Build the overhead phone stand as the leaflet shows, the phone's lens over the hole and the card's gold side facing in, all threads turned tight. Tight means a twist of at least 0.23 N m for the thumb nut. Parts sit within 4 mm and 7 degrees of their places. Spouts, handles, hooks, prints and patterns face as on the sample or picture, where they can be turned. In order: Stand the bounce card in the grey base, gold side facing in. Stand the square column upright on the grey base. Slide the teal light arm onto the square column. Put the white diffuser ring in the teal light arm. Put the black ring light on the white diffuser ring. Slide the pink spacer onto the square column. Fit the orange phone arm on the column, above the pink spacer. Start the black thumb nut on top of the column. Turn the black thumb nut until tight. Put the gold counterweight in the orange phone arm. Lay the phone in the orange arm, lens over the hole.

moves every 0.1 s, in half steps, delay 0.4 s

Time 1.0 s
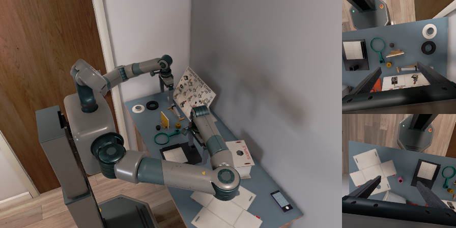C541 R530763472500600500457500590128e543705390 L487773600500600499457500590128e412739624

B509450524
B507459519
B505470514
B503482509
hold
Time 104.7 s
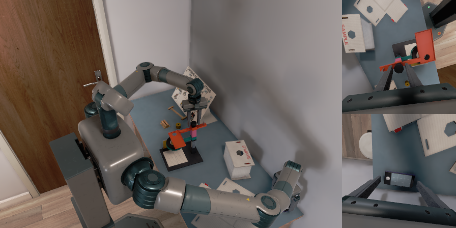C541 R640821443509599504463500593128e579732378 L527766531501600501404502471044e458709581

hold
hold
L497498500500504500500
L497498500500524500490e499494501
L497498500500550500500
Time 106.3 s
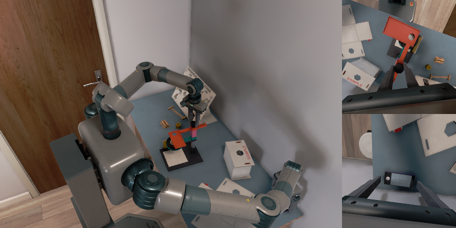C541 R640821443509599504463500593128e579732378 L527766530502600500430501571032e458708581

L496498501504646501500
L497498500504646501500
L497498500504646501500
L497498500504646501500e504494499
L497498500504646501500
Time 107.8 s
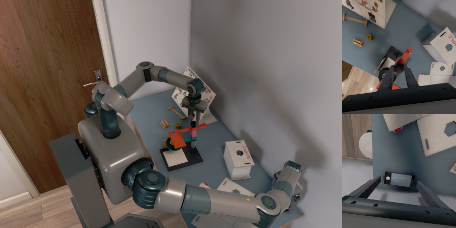C541 R640820443509599504463500593128e579731378 L527767530501600500583499444032e458708581

L497498500503628500500
L497498500503604500500
L497498500503568500500
L497498500500538500500
hold
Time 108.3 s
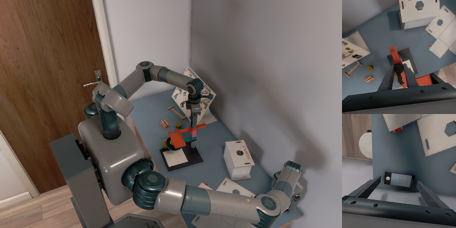C541 R640821443509599504463500593128e579732378 L527767530501600501500501400032e458708581

hold
hold
hold
L497498500500500500511
hold
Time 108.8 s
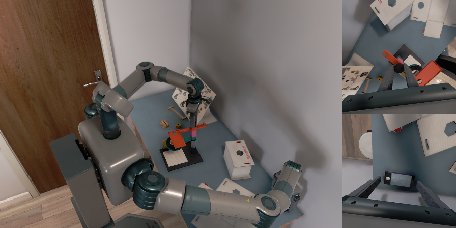C541 R640821443509599504463500593128e579732378 L527767531502600501463501407032e458708581

L497498500500496500500
L499498499500476500500
L499498499499448499500
L497498500499412499500
L497498500499384499500
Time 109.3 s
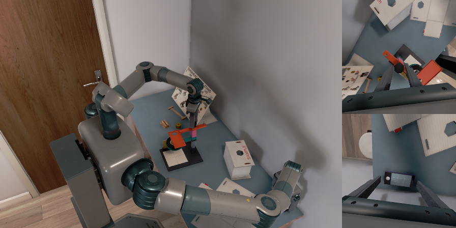C541 R640821443509599504463500593128e579732378 L527767531501600501462501407043e458708581

L497498500499366499500
L497498500499360499500e503496500
L497500500499356499500
L497498500499354499500
L497498500497354497500
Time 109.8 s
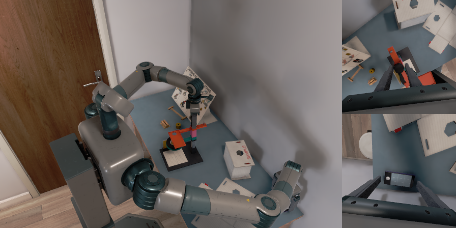C541 R640821443509599504463500593128e579732378 L527766531502600501508500400043e458708581

L497498500497354497500
L497498500497354497500
L497498500499354499500e506498497
L497498500497354500500
L499498499497354500500
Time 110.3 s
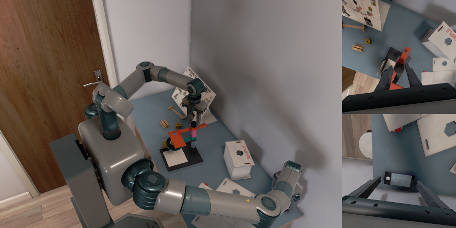C541 R640821443509599504463500593128e579732378 L527766531502600501587499451043e458708581

L497500500497354497500
L497500500497354497500
L497498500497354497500e500502500
L497498500497354500500
L497498500497354500500
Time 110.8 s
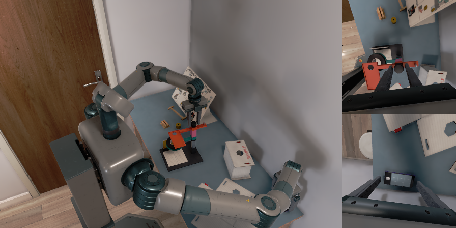C541 R640821443509599504463500593128e579732378 L527766531501600501589498545043e458708581

L497500500497354500500e504498499
L497498500497354497500
L497498500497354497500
L496496499497354497500
L496498499499354499500
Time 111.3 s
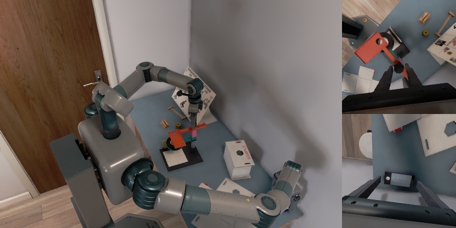C541 R640821443509599504463500593128e579732378 L527767531501600501512499599043e458708581

L497498500497354500500
L499500499497354500500e506500497
L499498499497354497500
L497498500497358497500
L497498500497374497500
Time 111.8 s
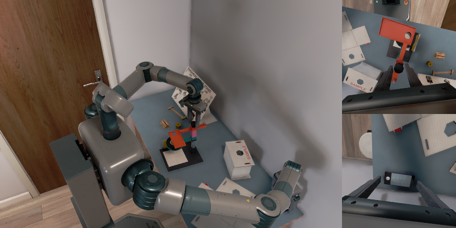C541 R640821443509599504463500593128e579732378 L527767531502600501424501565043e458708581

L497498500499396499500
L497498500499432499500
L497498500500462500500
hold
L497498500500496500482
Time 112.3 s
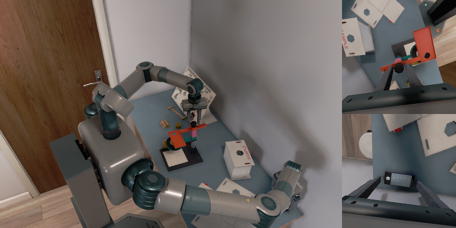C541 R640821443509599504463500593128e579732378 L527767530502600501403502478043e458708581

hold
hold
hold
L497500500500504500500
L497500500500524500490
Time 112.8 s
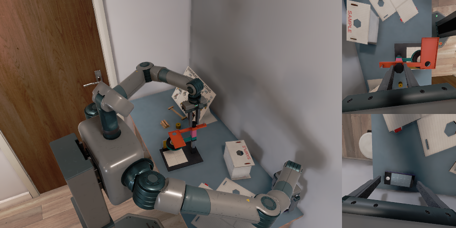C541 R640821443509599504463500593128e579732378 L527766531501600501410502456033e458709581

L497500500500552500500e503494500
L497500500501586501500
L497500500501614501500
L497500500501632501500
L497500500501642501500
L497500500501646501500
L497500500503646503500e506498497
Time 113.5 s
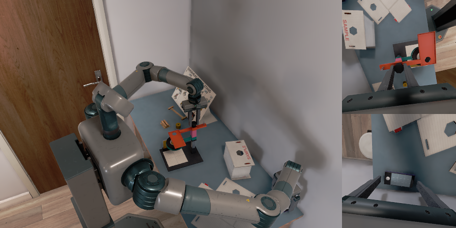C541 R640821443509599504463500593128e579732378 L527767531502600501403502476032e458708581

L497500500503646503500
L496500499503646503500
L496500499503646503500
L497500500503646503500
L497500500503646503500
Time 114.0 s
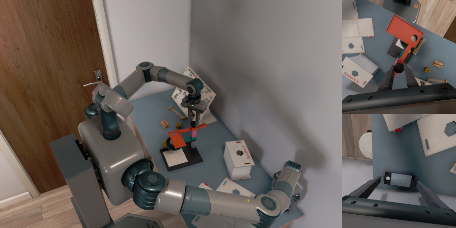C541 R640821443509599504463500593128e579732378 L527767531502600501423501563032e458708581

L497500500504646501500e506496497
L496500501504646501500
L496500501504646501500
L496500501504646501500
L496500501504646501500
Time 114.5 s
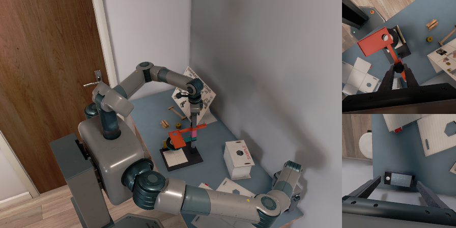C541 R640821443509599504463500593128e579732378 L527767530502600500510500600032e458709581

L497500500504646501500
L497500500504646501500
L497500500504646501500e506500497
L499500501504648501500
L497500503504648501500
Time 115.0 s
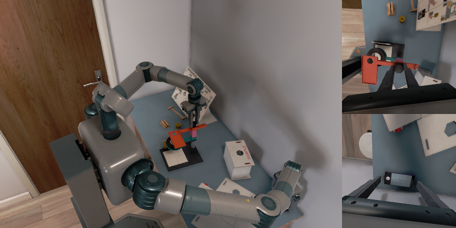C541 R640821443509599504463500593128e579732378 L527767530502600500588498547032e458708581

L497500503503646500500
L497500503503646500500e500500500
L497500500503646500500
L497500500503646500500
L497500500503644500500
